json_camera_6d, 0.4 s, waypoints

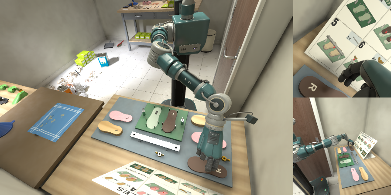R 245 233 530, 12 71 69, -35 68 -64, 60, tips 15 9 124, 23 84 126, 7 84 125, -10 41 66, -21 39 59. Base. Camera 647, -12 -71 -70
{"arm": {"position": [0.245, 0.233, 0.530], "rotation": [0.928, 0.171, -0.331, -0.354, 0.683, -0.639], "gripper": 0.060, "thumb": [0.015, 0.009, 0.124], "index": [0.023, 0.084, 0.126], "middle": [0.007, 0.084, 0.125], "ring": [-0.010, 0.041, 0.066], "little": [-0.021, 0.039, 0.059]}, "base": [0.000, 0.000, 0.000]}

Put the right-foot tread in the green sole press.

{"arm": {"position": [0.264, 0.287, 0.558], "rotation": [0.925, 0.177, -0.337, -0.362, 0.683, -0.635], "gripper": 0.060, "thumb": [0.015, 0.009, 0.124], "index": [0.023, 0.084, 0.126], "middle": [0.007, 0.084, 0.125], "ring": [-0.010, 0.041, 0.065], "little": [-0.021, 0.039, 0.059]}, "base": [0.000, 0.000, 0.000]}
